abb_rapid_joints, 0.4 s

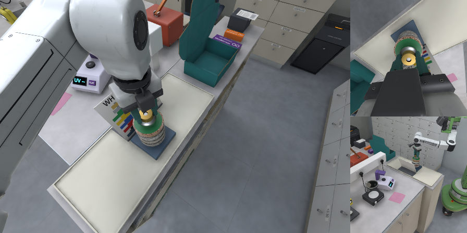R joints -89 84 84 96 -84 -97 132, 694 311 189, 0 1 -100, -67 74 0, 37. Torso joints 535. Base. Head 8 60. Camera 508 205 519, 49 7 -87, 14 -99 0
MoveAbsJ [-89.4,83.5,83.7,95.8,-83.8,-97.0,132.0], vmax, fine, tool0;
g_MoveTo 37.0;
Set_torso [535.2];
Set_base [0.0,0.0,0.0];
Set_head [8.0,60.0];

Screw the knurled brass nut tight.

MoveAbsJ [-89.5,83.5,83.6,95.6,-84.3,-96.9,163.3], vmax, fine, tool0;
g_MoveTo 47.0;
Set_base [-0.1,0.1,0.0];
